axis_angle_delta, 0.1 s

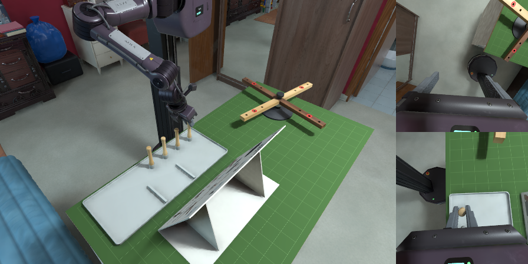R 286 -387 101, 8 42 -91, 98 -19 0, 16. L 338 404 361, 0 0 -100, 0 -100 0, 110. Base. Camera 711 -1063 761, -37 65 -67, 87 49 0

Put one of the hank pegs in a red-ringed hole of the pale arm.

right position: 0.0 0.0 0.5; gripper: 0.0
left position: 0.0 0.0 0.0; rotation: -0.36 -0.93 0.00 0.1
base: 0.0 0.0 0.0
